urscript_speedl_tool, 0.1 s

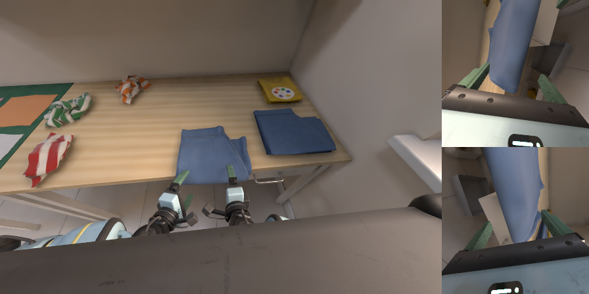R 33 513 215, -9 44 90, -4 -90 43, 104. L -119 513 195, 26 42 87, 5 89 -45, 103. Base. Head -6 54. Camera 1302, 0 81 58, 100 0 0

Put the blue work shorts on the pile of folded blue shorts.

speedl(in_tool([0.003, 0.012, 0.034, -0.09, 0.00, -0.01]), a=5) # right
rq_move(15) # right
speedl(in_tool([-0.007, -0.014, 0.030, 0.11, -0.01, 0.05]), a=5) # left
rq_move(15) # left
set_base([0.000, 0.000, 0.00])
set_head([0.00, 0.00])
